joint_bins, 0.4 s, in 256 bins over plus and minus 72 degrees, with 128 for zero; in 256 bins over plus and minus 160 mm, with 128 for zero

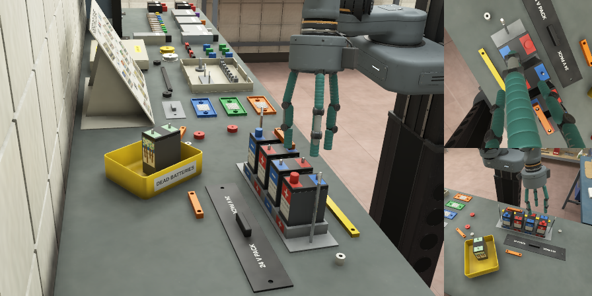R joints -8 -48 28 110 3 33 -69, 427 386 153, 6 25 -97, 95 29 13, 72. Torso joints 852. Camera 779 1178 561, -20 -87 -45, -98 21 4

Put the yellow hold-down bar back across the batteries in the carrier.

115 132 122 136 111 129 177 77 128
